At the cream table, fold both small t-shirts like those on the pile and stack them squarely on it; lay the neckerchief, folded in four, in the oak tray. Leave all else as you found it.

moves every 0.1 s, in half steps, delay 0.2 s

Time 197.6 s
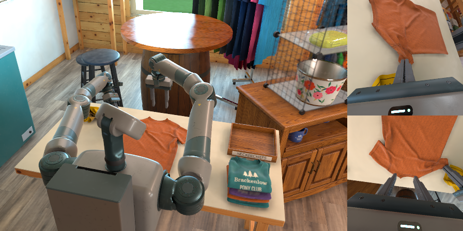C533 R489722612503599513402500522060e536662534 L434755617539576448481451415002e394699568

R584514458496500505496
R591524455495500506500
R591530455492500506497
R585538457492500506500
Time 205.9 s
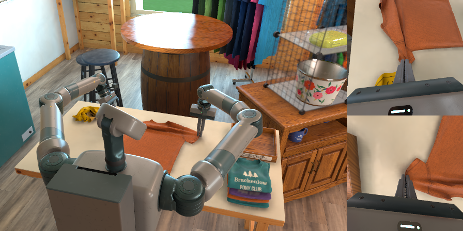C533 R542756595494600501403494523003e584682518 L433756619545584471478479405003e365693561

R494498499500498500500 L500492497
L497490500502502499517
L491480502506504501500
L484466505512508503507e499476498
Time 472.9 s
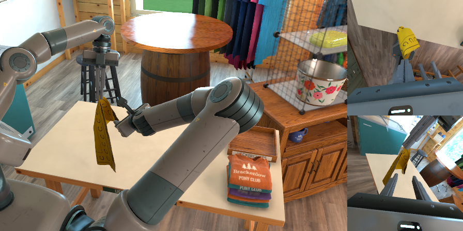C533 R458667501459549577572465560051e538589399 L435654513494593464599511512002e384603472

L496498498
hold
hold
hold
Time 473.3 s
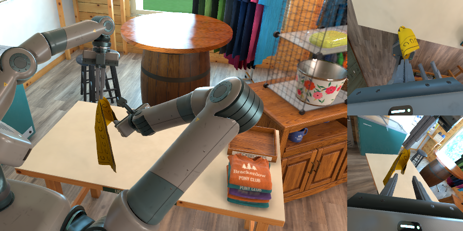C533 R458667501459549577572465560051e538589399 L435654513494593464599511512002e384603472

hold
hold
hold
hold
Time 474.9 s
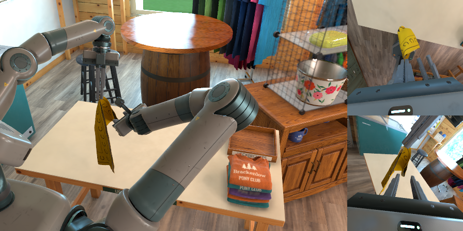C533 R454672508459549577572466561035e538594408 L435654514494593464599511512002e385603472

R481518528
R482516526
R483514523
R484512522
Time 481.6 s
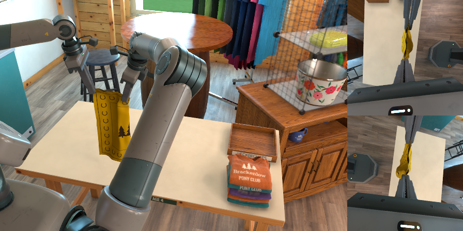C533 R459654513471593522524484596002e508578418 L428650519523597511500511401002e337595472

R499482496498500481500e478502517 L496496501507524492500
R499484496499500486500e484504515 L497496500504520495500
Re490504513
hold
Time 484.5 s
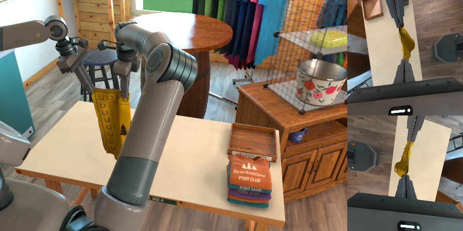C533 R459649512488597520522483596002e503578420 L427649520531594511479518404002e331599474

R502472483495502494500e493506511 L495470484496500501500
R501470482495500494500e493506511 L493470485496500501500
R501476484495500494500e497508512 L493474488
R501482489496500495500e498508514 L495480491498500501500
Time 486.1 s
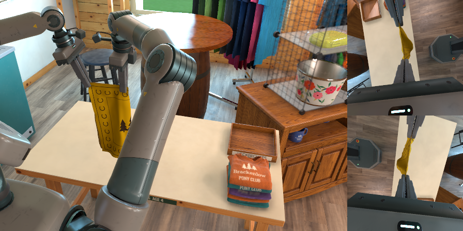C533 R459642509494599516523486596002e502579422 L425642516530595507478514404002e332597472

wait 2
B500499500
B502496500
B506490500
R506500498 B509484500
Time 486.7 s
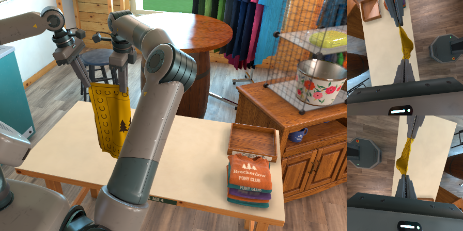C533 R459642509494599516523486596002e503579422 L425642516531595507478514404002e332597472

B512478500
B516472500
B519466500
B521461501
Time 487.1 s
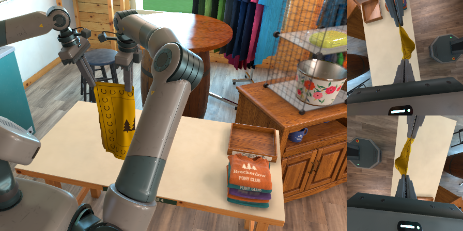C533 R466642511494599516523486596002e509579424 L431642518531595507478514404002e339597474

B524456501
B527452500
B529448500
B531445500
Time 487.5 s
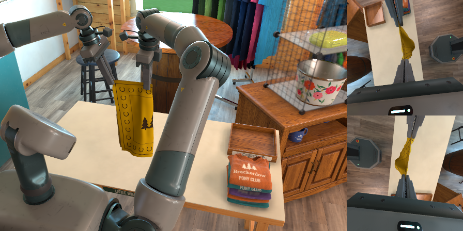C533 R483642516494599516522486596002e527579429 L449642523531595507478514403002e356597479

B532441500
B534439500
B535437501
B536435500
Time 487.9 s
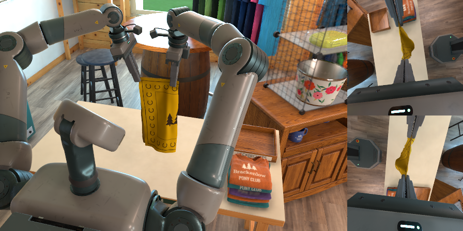C533 R508642523494599516522486596002e552579436 L474642531531595507478514403002e381597487

B536434500
B536434500
B536435500
B536435500
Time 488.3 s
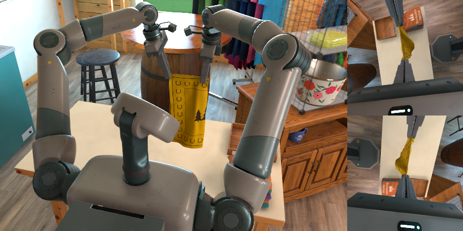C533 R538642532494599516522486596002e581579445 L504642540531595507478514403002e411597495

B535437501
B534439501
B533441500
B531444500
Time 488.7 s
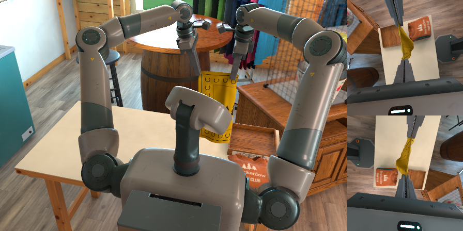C533 R568642541494599516522486596002e611579454 L534642548530595507478514403002e440597504

B529448500
B527452500
B524456500
B521461501
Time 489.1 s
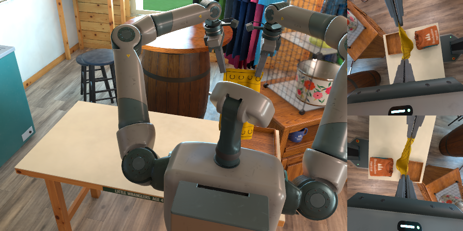C533 R594642549494599516522486597002e637579462 L560642556530595507478514403002e466596511

B519466500
B516471500
B513477500
B509483500
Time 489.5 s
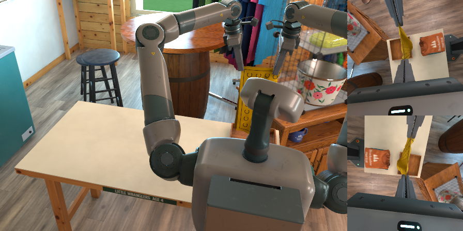C533 R613642554494599516522486597002e656579467 L579642561530595507478514403002e485596517

B506489500
hold
hold
hold
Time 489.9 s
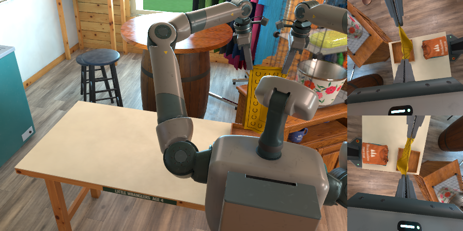C533 R622642557494599516522486597002e664579470 L587642564530595507478514403002e493596519

R496498498 L496498498
R502500499 L502500499
hold
hold
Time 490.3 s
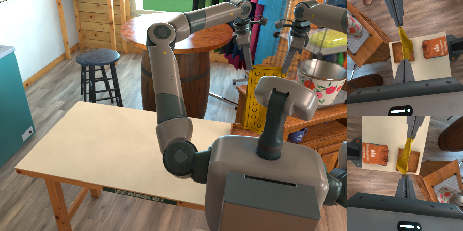C533 R621642556494599516522486597002e664579470 L586642564531595507478514403002e493596519

hold
hold
hold
hold
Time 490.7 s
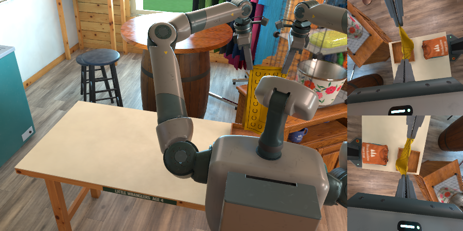C533 R621642557494599516522486597002e664579470 L587642564530595507478514403002e494596519

hold
hold
hold
hold
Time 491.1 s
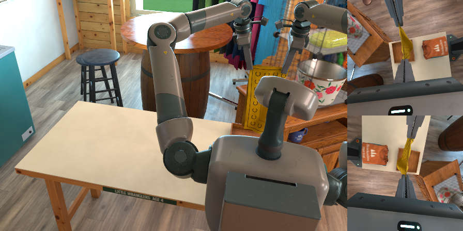C533 R621642556494599516522486597002e664579470 L587642564530595507478514403002e494596519

hold
hold
hold
hold
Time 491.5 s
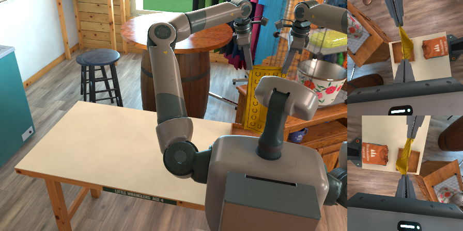C533 R621642556494599516522486597002e664579470 L587642564530595507478514403002e494596519

hold
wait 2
R499510488e515512509 L497510490
R496524478e529518508 L494524479
R493542465498500501500 L493542468497500500500
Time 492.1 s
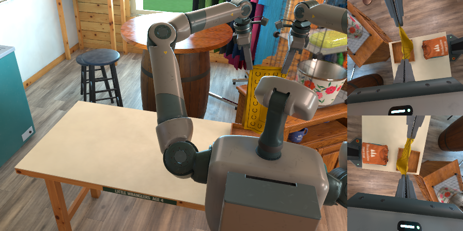C533 R621642556494599516522486597002e664579470 L587642564530595507478514403002e494596519

R491552459 L491552459
R490558455498500504500 L491558456
R490558457498500504500 L490560457497502500500
R492556463497500502500 L492558463496502501500
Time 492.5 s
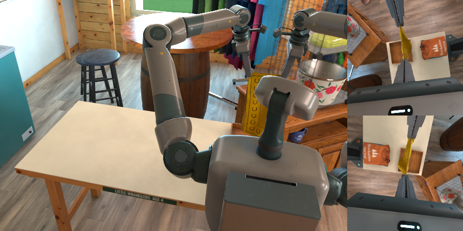C533 R620650551494599515522487597002e670581469 L586649559530595506478513403002e489598519

R494554469497500502500e512510503 L494556469
R496552478e509512508 L496552478
R498548484497498502500e509512511 L496550485497500500500
R499546488 L497546490
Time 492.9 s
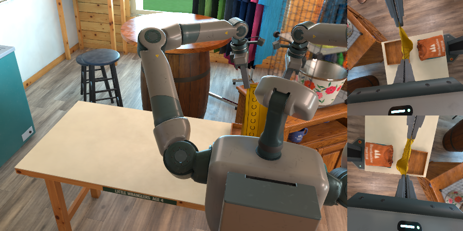C533 R618660545492599514523488597002e674582468 L585660553530595504478511403002e485601521

R498544491 L498546491
R499544493500500500500 L499542493e501512507
R501540494e512522519 L498540494
R501536494e516528521 L498534494
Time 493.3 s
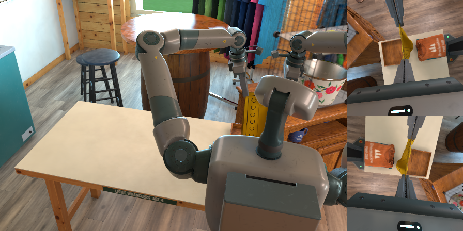C533 R618668544491599512522490597002e675583469 L584669551530595503478510403002e483605522

R500532497e517530522 L499532496
R501528504e512526521 L501528504
R503526513503500500500 L503526513503500500500
R507524525 L505524526
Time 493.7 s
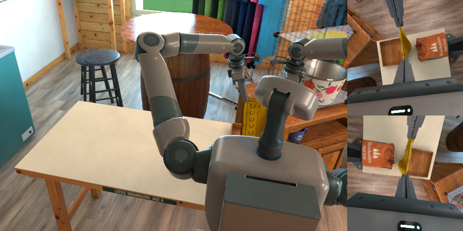C533 R618675543491599513522489597002e677587472 L584675551530595503478510403002e483606523

R510520535504500499500 L510522535504500499500
R511520544 L511520544
R512518551 L512518551
R513518553502500499500 L512518554503500500500
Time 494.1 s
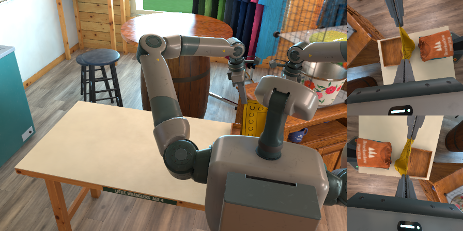C533 R619679548491599514522488597002e678590475 L585680556531595504478512403002e484609525

R513518553504500499500 L512518554504500499500
R512520549 L512520549
R511520544504500499500 L511520544504500499500
R510522543504500499500e486524528 L510522543504500499500
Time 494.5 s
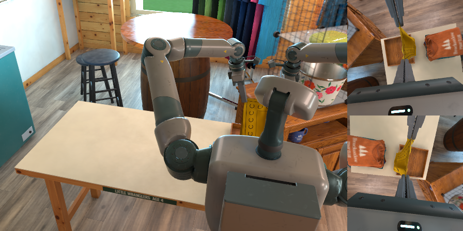C533 R621683558492599515522487597002e677595481 L588683566531595506478513403002e488613528

R511524540506500498500e486524528 L509524541506500498500
R511526540e495534529 L508526539506500498500
R509526541506500498500e505548532 L508526539
R511526540 L508528539506500501500
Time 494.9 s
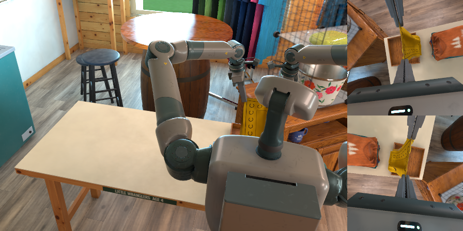C533 R623688566493598517522485596002e675599485 L589688574532595508478515404002e491617531

R511528540504500499500 L511528540506500501500e525520513
R509528538504500499500 L509526538
R508526537507500499500 L508526537506500498500
R509528534 L507528535
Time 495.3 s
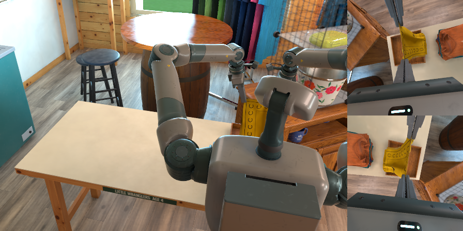C533 R625693574493598519522483596002e675606490 L591693581532594510478518404002e494621533

R509528534506500498500 L507528535506500498500
R509528534504500499500 L509528534
R509526534504500499500 L509528534504498499500
R509528531504500499500 L507528532504500499500
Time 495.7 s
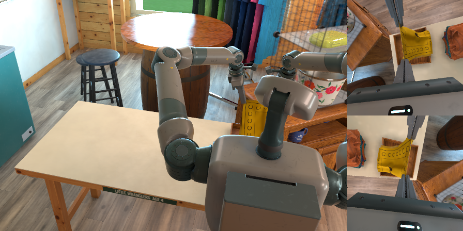C533 R626698580494597522522480595002e674610494 L593698588533594512478520405002e497624535

R509528531504500499500 L506528531504500499500
R508528529504500499500 L506526531504500499500
R508528529504500499500 L506528531504500499500
R508528529506500498500 L508528529506500501500
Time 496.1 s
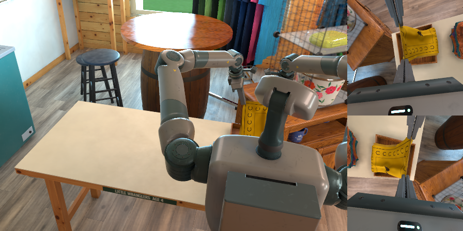C533 R628703586494597524522478595002e673615497 L594703594533593514478522405002e500629537

R508528527 L506528528506500501500
R507522522504500499500 L504522522504500499500
R504516515 L502516516
R502508509 L502508509
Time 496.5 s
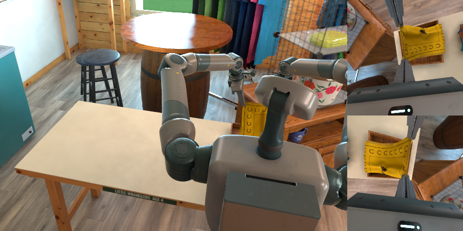C533 R629709592495596526522475594002e671620500 L595709600533593516478524406002e504633539

hold
hold
hold
hold
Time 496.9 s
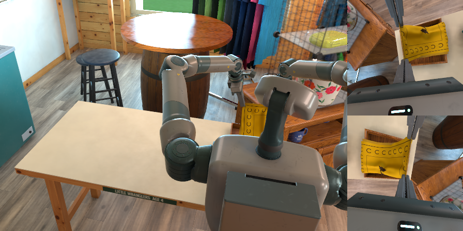C533 R629710594495596527522475594002e671622501 L596711602534593517478525406002e505635540

hold
R500498497 L500498497
L503496498
R502498496 L505496496
hold
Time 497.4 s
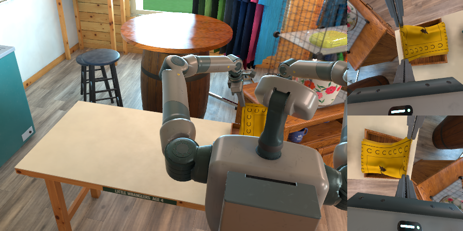C533 R629710594495596527522475594002e670622501 L596711602534593517478525406002e505635540

hold
hold
hold
hold
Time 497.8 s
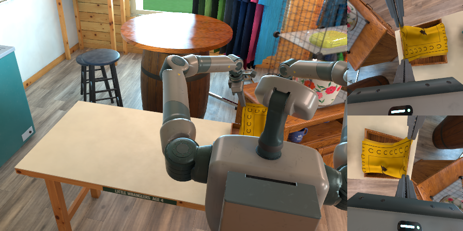C533 R630710594495596527522475594002e671622501 L596710601533593517478525406002e505635540

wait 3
R498500501502500499500 L498500501503500500500
R498502507 L498502507
R497506512504500499500 L497506512504498499500
R498508517 L495508516
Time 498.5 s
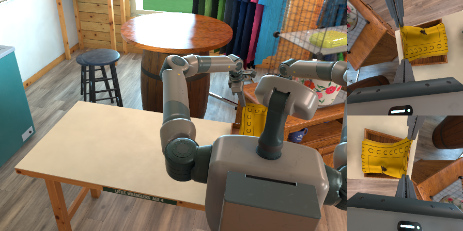C533 R630711594495596527522474594002e671622501 L596711602533593518478526406002e505635540

R500510520504500499500 L498510520504500499500
R500510520504500499500 L498508520504500499500
R502508519 L500508520504500499500
R503508520504500499500 L502508519504498499500
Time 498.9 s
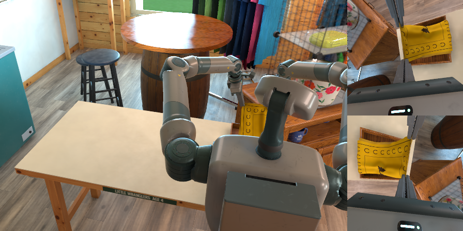C533 R629712597495596529521472594002e669624503 L596712605534592520479528406002e506637540

R505508519504500499500 L503508520504500499500
R505510519506500498500 L505510519507500499500
R505508519 L503508520
R505506519504500499500 L505508519504500499500
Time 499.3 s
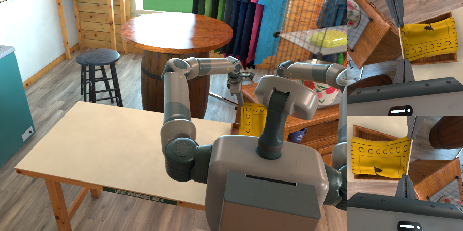C533 R630714601496595531521470593002e668627505 L596714609534591522479530407002e507639541

R505504516504500499500 L502506516504500499500
R504504512 L504504512
R502502506 L502500506
R501498502503500500500
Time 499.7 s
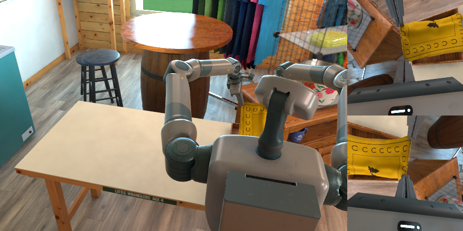C533 R631716605496594533521468592002e666629506 L597716613535591524479532408002e509641541

hold
hold
R500498497
hold
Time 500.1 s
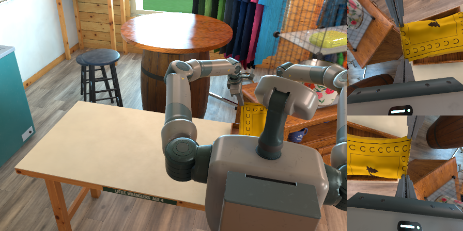C533 R631716606496594535521467592002e666630506 L597716613535591525479533408002e510641541

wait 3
R500496500 L500496500502500499500
R501494504503500500500 L501494504504500499500e510500500
R502490509506500498500 L502492509506500498500
R504488512509500498500 L504490512506500498500
R505486514509500498500 L504488515508500497500
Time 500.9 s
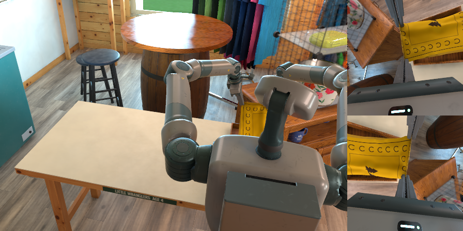C533 R631716607496594535521466592002e666630506 L597716614535590526479534408002e510641541

R505488516509500498500e501516504 L504486515509500498500
R506488518509500498500e501520507 L503488518509500498500
R505488516508500497500 L503488518509500498500
R505488516506500498500 L503488518509500498500
